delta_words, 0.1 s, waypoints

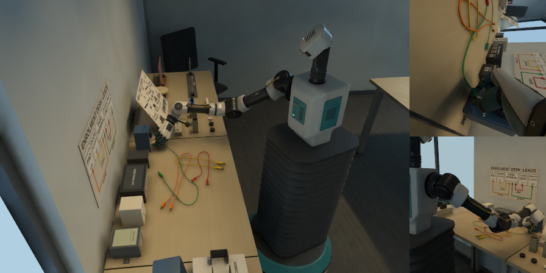R -286 1013 1377, -71 70 -6, 10 2 -99, 4, tips 15 34 124, 16 60 126, 7 45 63, -10 43 56, -22 42 51. Base. Camera 1048, -1 58 82, 100 1 0

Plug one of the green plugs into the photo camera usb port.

R right 5 away 1 tipaway 0 close 4t500511497i501488496m500500500r500499501l500500501 B500499500
